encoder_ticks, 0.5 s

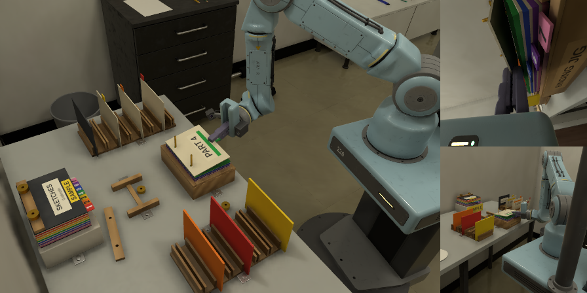R joints 44 61 0 125 79 103 54, 501 -182 844, 90 43 -13, -13 -2 -99, 1. Torso joints 518. Base. Camera 806 508 1507, -32 -67 -67, -92 39 5
2551,2740,2044,3474,2944,3219,2665,1,518,0,0,2048

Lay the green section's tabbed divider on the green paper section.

2551,2739,2044,3475,2944,3219,2665,19,518,0,0,2048
